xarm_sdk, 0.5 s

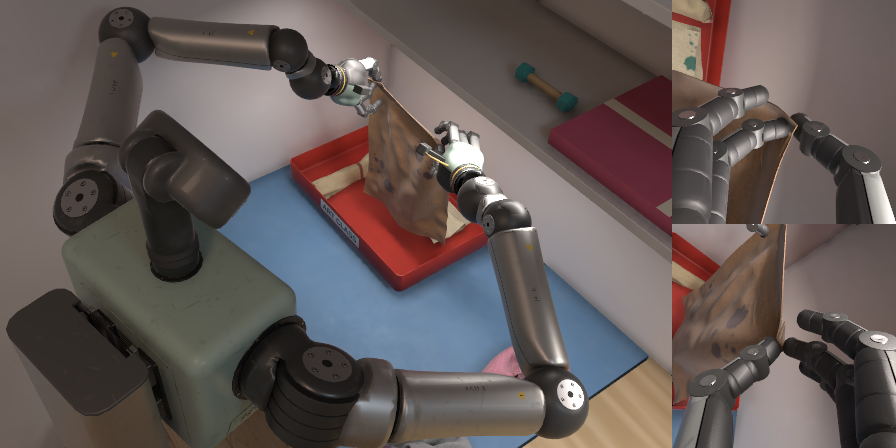R 674 11 386, 59 74 -30, 56 -11 82, 0, tips 0 -11 145, 23 19 146, 0 6 145, -23 20 146. L 722 233 390, 84 6 -53, 53 5 85, 0, tips 0 12 145, 23 -21 147, 0 -3 139, -23 -32 147. Base. Camera -284 -606 1349, 50 47 -73, 69 -73 1
right.set_servo_cartesian([673.9, 10.7, 386.1, 110.3, -28.7, 131.4])
right.set_gripper_position(1)
right.move_thumb(0.0, -11.4, 145.5)
right.move_index(23.0, 19.3, 146.2)
right.move_middle(0.0, 6.5, 145.1)
right.move_ring(-23.0, 19.5, 146.4)
left.set_servo_cartesian([721.5, 233.2, 389.9, 122.2, 0.4, 94.4])
left.set_gripper_position(0)
left.move_thumb(0.0, 12.3, 145.4)
left.move_index(23.0, -21.1, 146.6)
left.move_middle(0.0, -2.9, 139.2)
left.move_ring(-23.0, -32.5, 146.5)
base.move(0.0, 0.0, 0.0)

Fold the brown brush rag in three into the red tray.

right.set_servo_cartesian([707.4, 56.0, 368.0, 111.2, -29.8, 131.0])
right.set_gripper_position(0)
right.move_thumb(0.0, -7.7, 144.2)
right.move_index(23.0, 19.4, 146.1)
right.move_middle(0.0, -0.6, 141.9)
right.move_ring(-23.0, 19.6, 146.3)
left.set_servo_cartesian([754.5, 279.5, 371.4, 124.8, 0.2, 97.9])
left.move_thumb(0.0, 7.7, 143.7)
left.move_index(23.0, -21.0, 146.6)
left.move_middle(0.0, 3.8, 135.5)
left.move_ring(-23.0, -33.2, 147.0)
